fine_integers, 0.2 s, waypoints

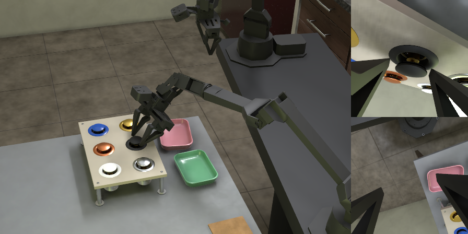R 316 -155 256, 0 -1 -100, -2 100 -1, 66. L 558 67 97, 62 23 -75, -35 94 -1, 50. Camera 671 1409 1131, -13 -80 -58, -99 15 1
31613,-15494,25638,-358,31373,-224,6600,55845,6702,9679,-4297,23838,1535,4988

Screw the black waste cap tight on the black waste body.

31610,-15494,25639,-369,31366,-231,6600,55984,6845,9722,-4297,23727,1617,4991
